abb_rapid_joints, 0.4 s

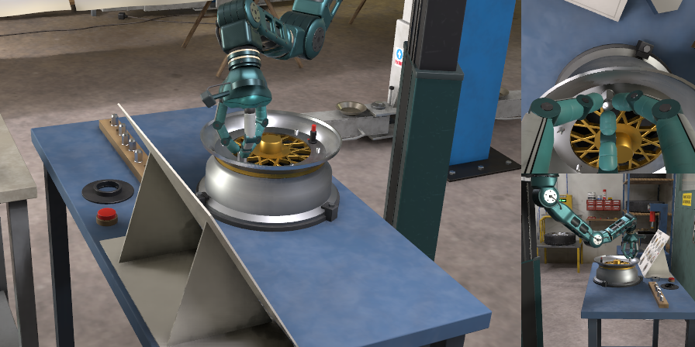R joints -61 44 74 27 -88 141, 310 511 140, 0 0 -100, 27 -96 0, 13, tips 0 -15 151, 12 7 150, -12 7 151. Torso joints 745. Base. Camera 264 2001 813, 1 -90 -44, -100 -3 4
MoveAbsJ [-60.7,43.9,74.3,27.0,-88.1,141.3], vmax, fine, tool0;
g_MoveTo 12.5;
Set_thumb [0.0,-15.3,150.6];
Set_index [12.3,7.1,150.5];
Set_middle [-12.2,7.1,151.1];
Set_torso [745.3];
Set_base [0.0,0.0,0.0];

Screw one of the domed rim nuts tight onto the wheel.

MoveAbsJ [-58.7,56.1,46.9,41.1,-104.8,92.6], vmax, fine, tool0;
g_MoveTo 11.5;
Set_thumb [0.0,-14.3,152.1];
Set_index [12.3,7.1,152.5];
Set_middle [-11.3,6.1,152.1];
